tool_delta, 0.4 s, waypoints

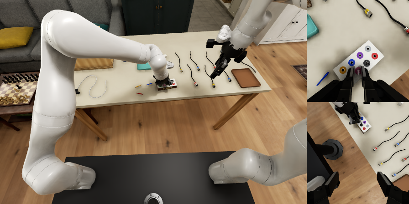R 283 416 447, -13 99 9, 46 -2 89, 85. L 71 635 562, 21 91 37, 87 0 -49, 16. Camera 693, 0 84 54, 100 0 0

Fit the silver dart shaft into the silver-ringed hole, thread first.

R500500500 L499501500500500500484
